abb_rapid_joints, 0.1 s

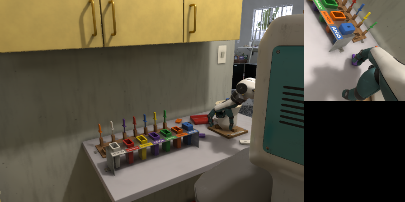R joints 4 55 101 62 -63 -11, 464 -442 100, 1 0 -100, 94 34 1, 72, tips 15 3 124, 23 90 125, 6 90 125, -10 40 66, -21 40 59. Torso joints 386. Base. Camera -98 406 517, 75 -59 -28, -62 -78 -3
MoveAbsJ [4.1,54.8,101.4,62.5,-62.6,-11.4], vmax, fine, tool0;
g_MoveTo 72.3;
Set_thumb [15.0,2.9,124.3];
Set_index [23.2,90.4,125.4];
Set_middle [6.0,90.1,124.8];
Set_ring [-9.9,40.3,65.5];
Set_little [-21.2,39.6,59.1];
Set_torso [385.6];
Set_base [0.0,0.0,0.0];

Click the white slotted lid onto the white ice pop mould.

MoveAbsJ [-1.0,63.0,94.5,81.2,-56.5,-30.6], vmax, fine, tool0;
g_MoveTo 72.6;
Set_thumb [15.0,2.3,124.3];
Set_index [23.2,91.4,125.2];
Set_ring [-9.9,40.3,65.2];
Set_little [-20.8,39.5,59.4];
Set_base [-0.1,-0.1,0.0];
